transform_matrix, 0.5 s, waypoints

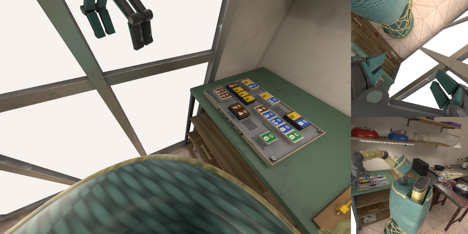R 315 307 337, 0 0 -100, 0 100 0, 112. Base. Head 32 52. Camera 114 39 443, 52 32 -79, 53 -85 0
matrix: -1.000 0.001 -0.001 0.315 0.001 1.000 0.001 0.307 0.001 0.001 -1.000 0.337; gripper: 0.112
base: 0.000 0.000 0.000
head: 0.553 0.908

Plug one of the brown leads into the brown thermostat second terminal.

matrix: -1.000 0.001 0.001 0.316 0.001 1.000 0.001 0.308 -0.001 0.001 -1.000 0.337
base: 0.004 0.000 -0.194
